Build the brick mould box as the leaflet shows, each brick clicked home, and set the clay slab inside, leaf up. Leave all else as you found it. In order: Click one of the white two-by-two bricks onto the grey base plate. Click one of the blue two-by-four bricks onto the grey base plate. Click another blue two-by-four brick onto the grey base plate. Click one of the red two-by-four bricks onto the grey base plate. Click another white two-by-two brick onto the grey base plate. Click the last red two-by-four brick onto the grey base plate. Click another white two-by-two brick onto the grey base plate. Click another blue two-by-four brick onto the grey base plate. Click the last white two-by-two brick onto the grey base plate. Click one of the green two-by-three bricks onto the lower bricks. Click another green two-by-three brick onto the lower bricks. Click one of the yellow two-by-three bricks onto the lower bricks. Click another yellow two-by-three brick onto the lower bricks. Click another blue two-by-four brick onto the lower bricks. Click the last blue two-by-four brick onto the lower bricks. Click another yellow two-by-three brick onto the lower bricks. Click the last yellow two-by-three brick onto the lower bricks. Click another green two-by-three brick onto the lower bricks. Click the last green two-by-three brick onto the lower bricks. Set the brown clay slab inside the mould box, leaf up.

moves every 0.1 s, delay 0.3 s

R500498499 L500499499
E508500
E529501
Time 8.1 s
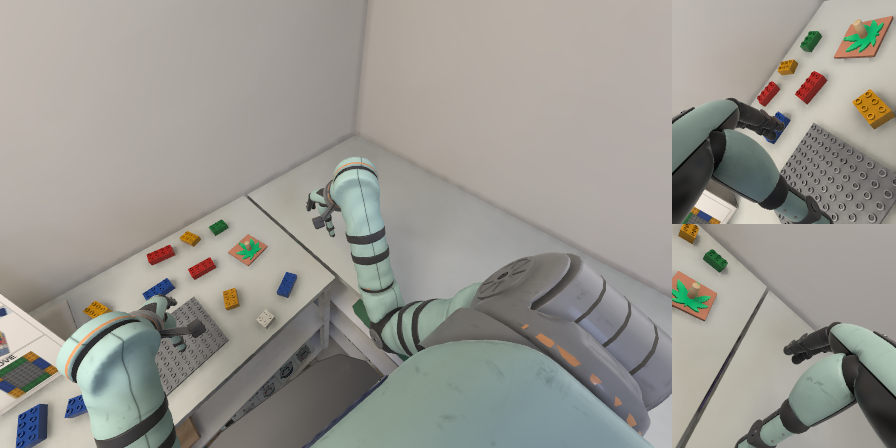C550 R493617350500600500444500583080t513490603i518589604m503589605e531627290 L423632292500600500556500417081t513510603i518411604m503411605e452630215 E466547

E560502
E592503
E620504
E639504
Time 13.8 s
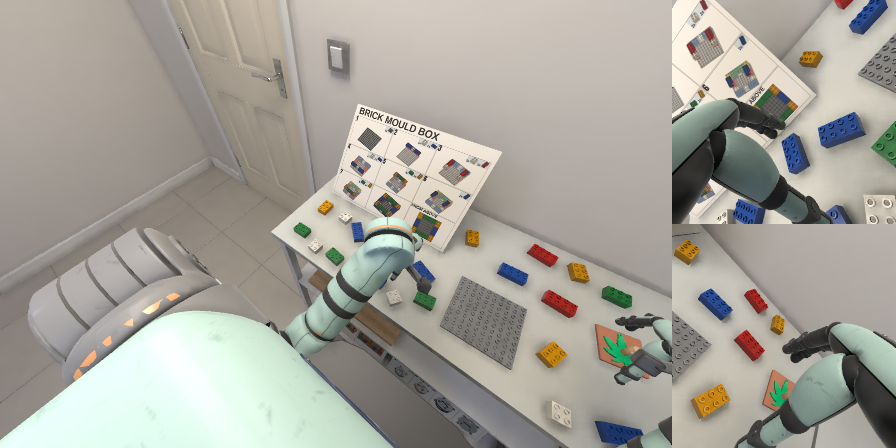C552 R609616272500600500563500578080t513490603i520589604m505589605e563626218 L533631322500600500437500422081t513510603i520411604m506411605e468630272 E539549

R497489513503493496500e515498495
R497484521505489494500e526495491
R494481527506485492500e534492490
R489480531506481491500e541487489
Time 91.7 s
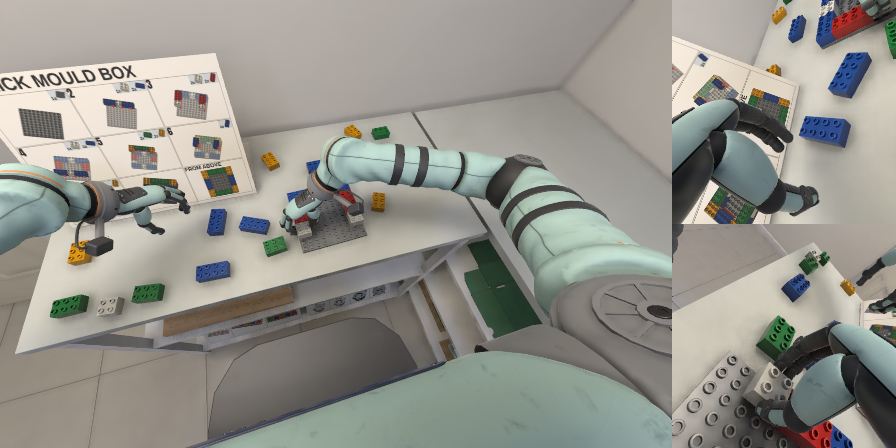C561 R484630317501600496404500471026t513520604i520558605m506558605e577583315 L419616313500600500450500413047t513490604i520431605m506431606e369570231 E485553

R501500499
R501501499
R501504499
R501507499
R501509499
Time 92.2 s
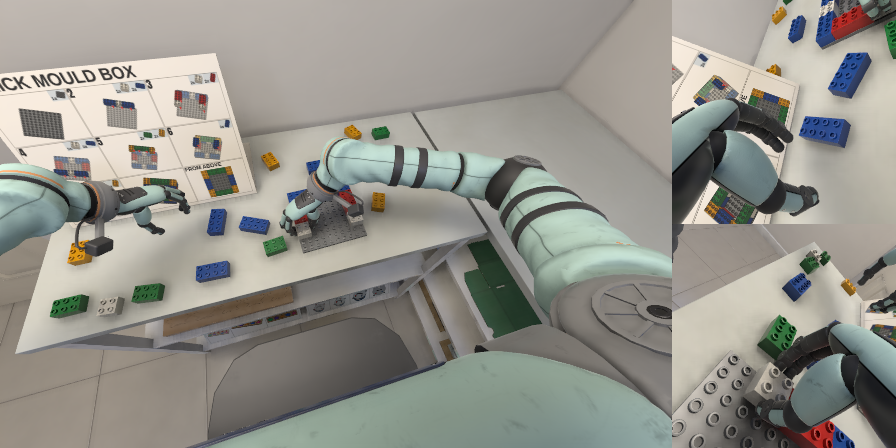C561 R484630317501600496404500471025t513520604i520558605m506558605e577583315 L419616313500600500450500413047t513490604i520431605m506431606e369570231 E485553

R501510500
R501510500
hold
hold
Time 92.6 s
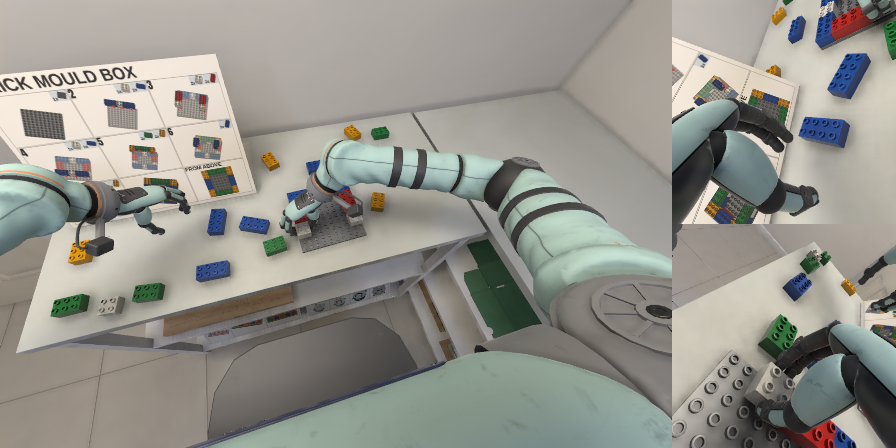C561 R483631318501600496404500471025t513519604i520557605m506557604e576584316 L419616314500600500450500413047t513490604i520431605m506431606e369570232 E485553

hold
R502501500
R502496500
R501495499
R501493499
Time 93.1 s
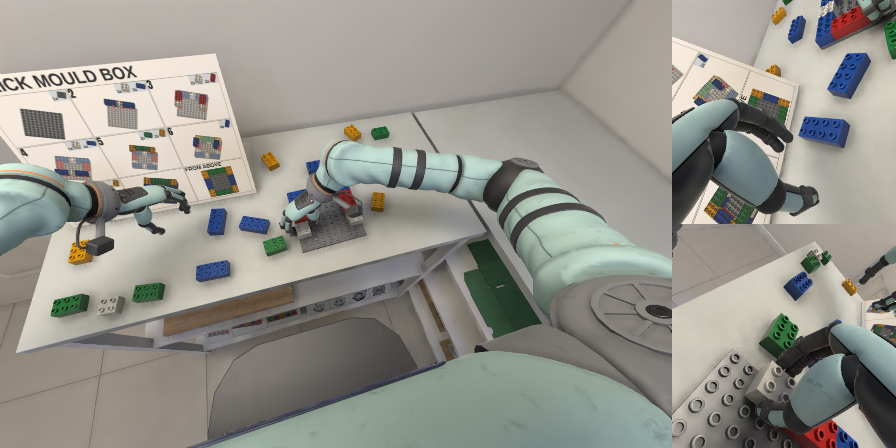C561 R483631318501600496404500471025t513519604i520557605m506557604e576584315 L419616314500600500450500413047t513490604i520431605m506431606e369570232 E485553

hold
R501497498
hold
hold
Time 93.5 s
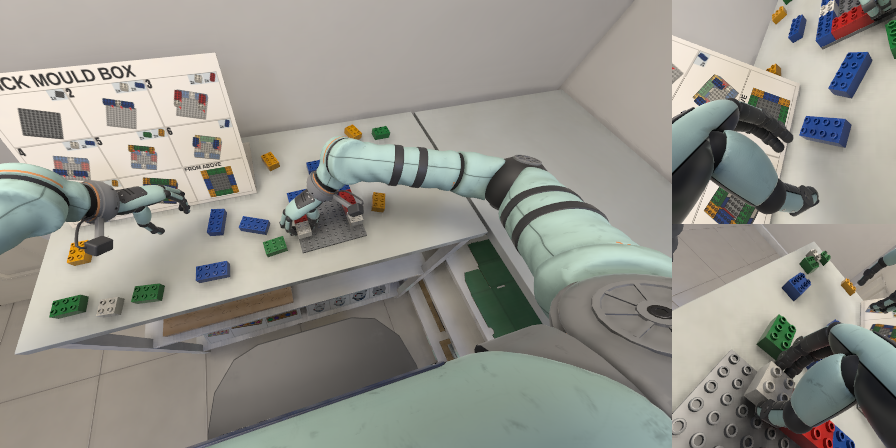C561 R484630317501600496404500471026t513519604i520557605m506558604e577583315 L419616313500600500450500413047t513490604i520431605m506431606e369570231 E485553

R500500500500501501500
R500501501500501502500
R501501500
R501501499
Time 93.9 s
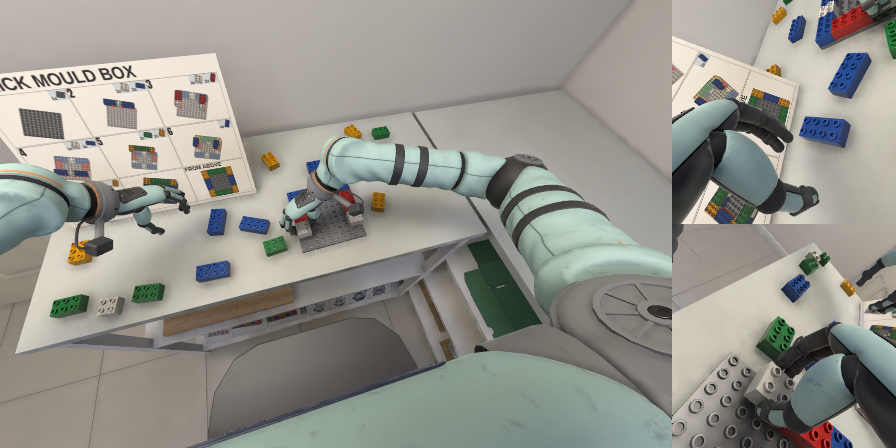C561 R484629317501600496404500471026t513519604i520557605m506558604e577583315 L419616313500600500450500413047t513490604i520431605m506431606e369570231 E485553

R501501499
R501501499
hold
R500500499t502523493i499489497m499490496
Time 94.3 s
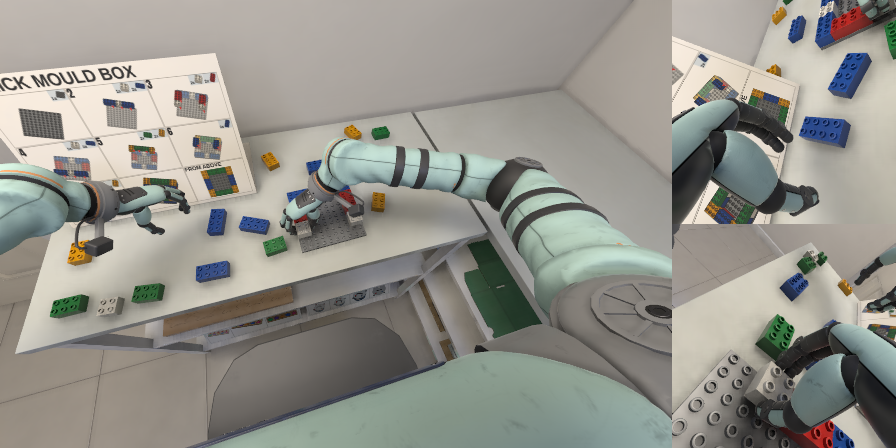C561 R484630318499600496404498472026t513519604i520557605m506558604e577584315 L419615313500600500450500413047t513490604i520431605m506431606e369570231 E485553

Rt501508498i500496499m500497499
R501499499t500499500i500501500m500501500
Rt500499500i500501500m500501500
Rt500498500i500502500m500502500
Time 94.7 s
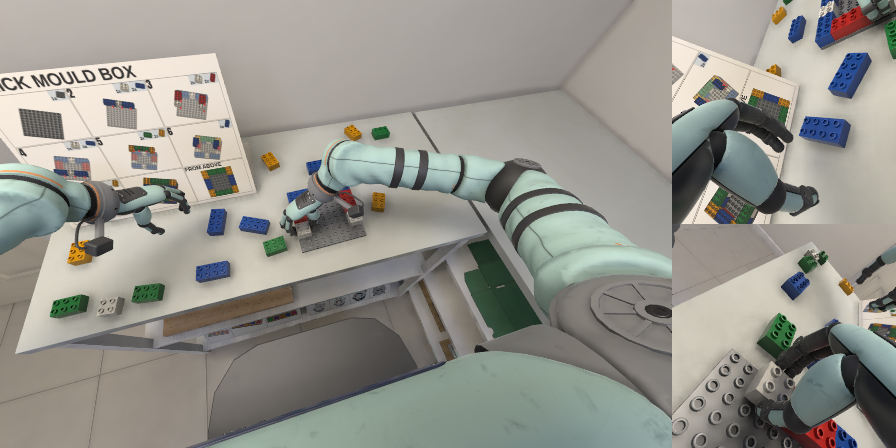C561 R484631318499600496404498472026t513519604i520557605m506558604e577584314 L419615313500600500450500413047t513490604i520431605m506431606e369570231 E485553

Rt500498500i500502500m500502500
Rt500494500i500506500m500506500
Rt500494500i500508500m500507500
Rt500496500i500506500m499505500
hold
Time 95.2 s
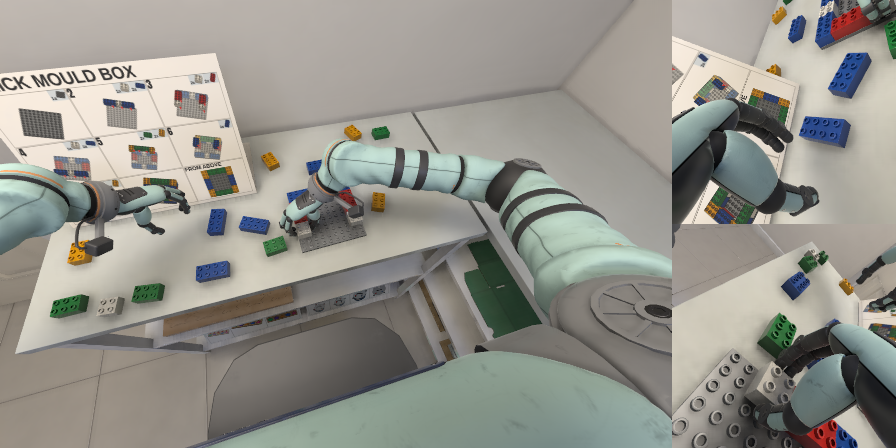C561 R484631318499600496404498472031t513516604i520560605m506560605e577584314 L419616313500600500450500413047t513490604i520431605m506431606e369570231 E485553

hold
hold
R501498499501500501500
R502496499503498500500m500501500
R502495499504497499500
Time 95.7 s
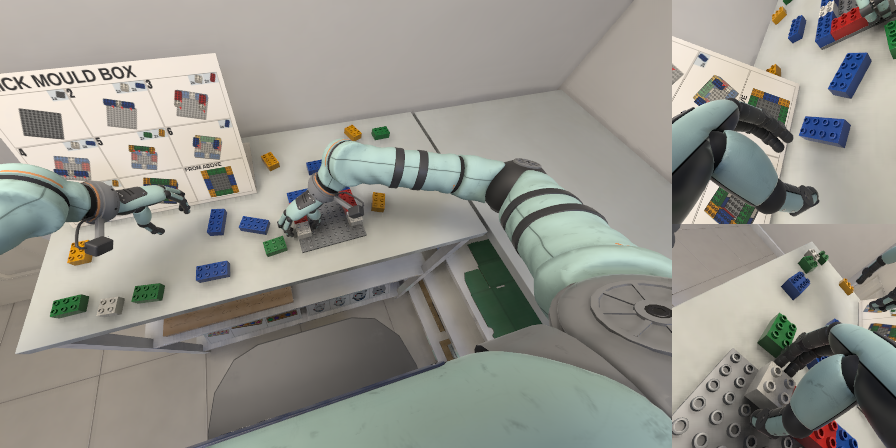C561 R484631318499600496404498472043t512511604i520567605m505566605e577584314 L419616313500600500450500413047t513490604i520431605m506431606e369570231 E485553

R502496499
hold
hold
Rt500503500i500498500m500498500
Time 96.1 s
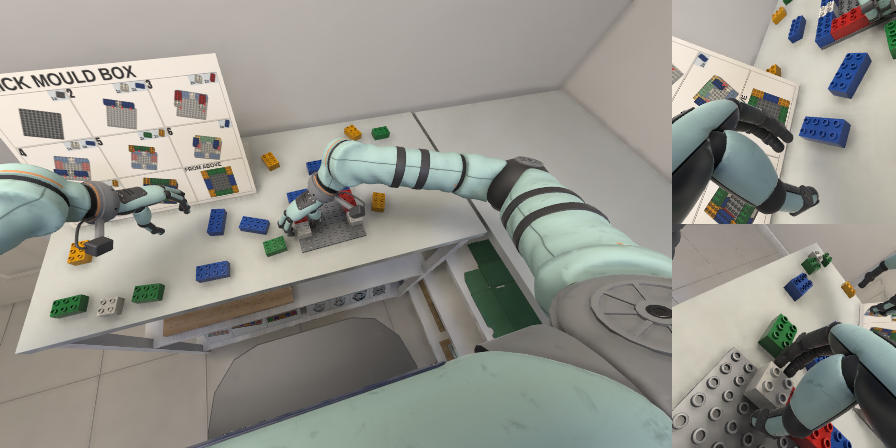C561 R484630318500600500405500469043t512511604i520567605m505567605e577583315 L419616313500600500450500413047t513490604i520431605m506431606e369570231 E485553

R500499499500499500500t500505500i500495500m500496500
hold
Rt500505500i500495500m500496500
Ri500496500m500496500
Rt500504500i500496500m500496500
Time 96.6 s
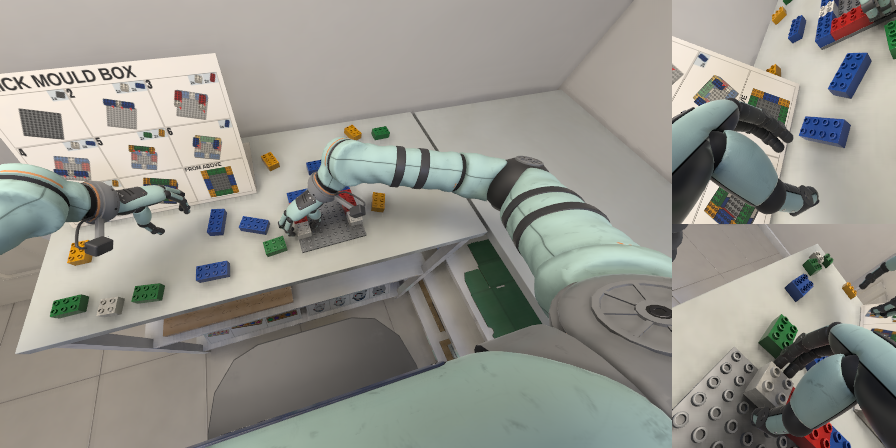C561 R484630318500600500405500469038t512514604i520564605m505565605e577583315 L419616313500600500450500413047t513490604i520431605m506431606e369570231 E485553

Rt500503500i500501500m500496500
Rt500503500m500496500
Rt501500500i500499500m500501500
Rt501511498i499493499m500496499
